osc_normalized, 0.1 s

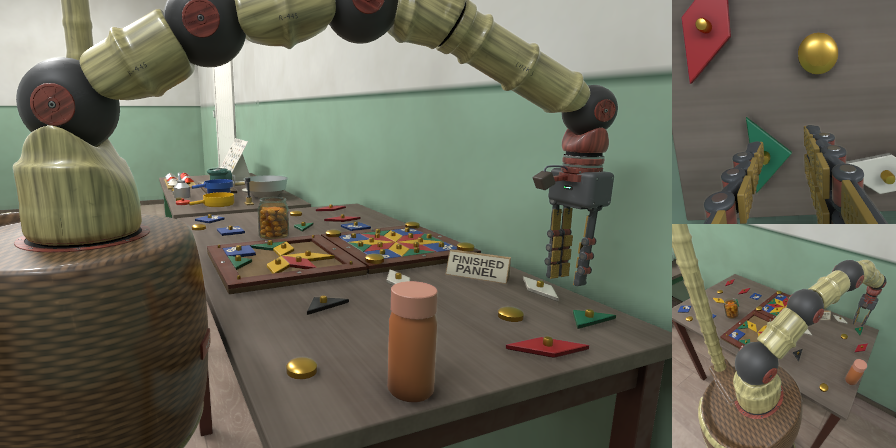R 838 66 93, -1 0 -100, -31 95 0, 36. Base. Camera 373 -723 371, 6 97 -23, 100 -6 0

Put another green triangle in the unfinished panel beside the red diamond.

[0.062, -0.026, -0.076, 0.000, 0.000, 0.000, 0.46, 0.000, 0.000, 0.000]
